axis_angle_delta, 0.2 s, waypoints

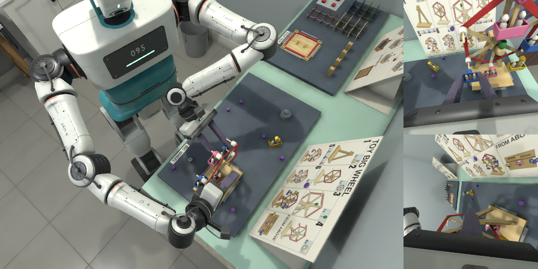R 570 28 186, -22 84 -50, 12 -48 -87, 0. L 459 75 118, 68 18 -71, 25 -97 0, 43. Base. Camera 744 -178 972, -39 24 -89, 60 80 -5

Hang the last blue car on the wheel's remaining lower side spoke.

right position: 0.0 0.0 0.0
left position: 0.5 0.2 0.0; rotation: 0.00 -1.00 -0.07 0.1; gripper: 3.3
base: 0.0 0.0 0.0
